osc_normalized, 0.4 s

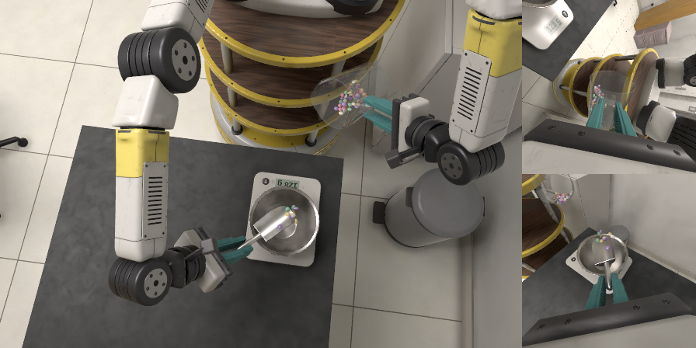R 726 -33 874, -34 55 -76, 70 69 18, 15. L 408 199 948, -59 -47 -66, -64 -23 73, 22. Camera 807 10 1745, -27 -3 -96, -13 99 1

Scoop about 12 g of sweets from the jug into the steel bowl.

[-0.001, -0.004, 0.010, 0.235, -0.295, 0.009, 0.98, -0.081, 0.078, -0.030, -0.256, -0.265, 0.003, 0.99]
